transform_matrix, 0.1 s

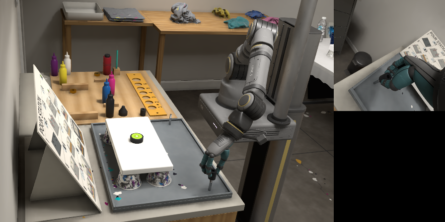R 335 480 81, 2 2 -100, 96 26 3, 14, tips 13 26 104, 18 53 105, 4 51 105. Base. Camera 769 1343 741, -27 -85 -45, -96 26 10
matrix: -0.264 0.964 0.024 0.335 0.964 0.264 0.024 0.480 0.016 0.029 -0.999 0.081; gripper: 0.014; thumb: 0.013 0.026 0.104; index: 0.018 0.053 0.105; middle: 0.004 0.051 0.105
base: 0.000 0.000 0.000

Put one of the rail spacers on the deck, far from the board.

matrix: -0.264 0.964 0.023 0.336 0.964 0.263 0.023 0.480 0.016 0.029 -0.999 0.060; gripper: 0.000; thumb: 0.014 0.039 0.100; index: 0.017 0.044 0.102; middle: 0.003 0.047 0.103
